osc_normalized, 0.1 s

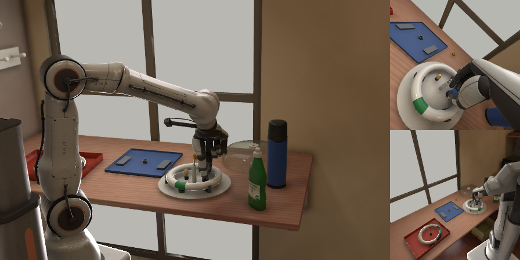R 516 -193 825, -1 0 -100, 95 32 -1, 16, tips 21 48 177, 33 85 178, 8 85 177, -14 59 91, -30 55 82. Base. Camera -749 -806 1433, 85 43 -31, 44 -90 -3

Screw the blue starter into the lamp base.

[0.001, -0.004, 0.002, 0.000, -0.003, 0.176, 0.76, 0.000, 0.000, 0.000, 0.000, 0.000, 0.000, 0.000, 0.000, 0.000, 0.000, 0.007, -0.007, 0.000, 0.000, 0.000, 0.000, 0.000, 0.000]
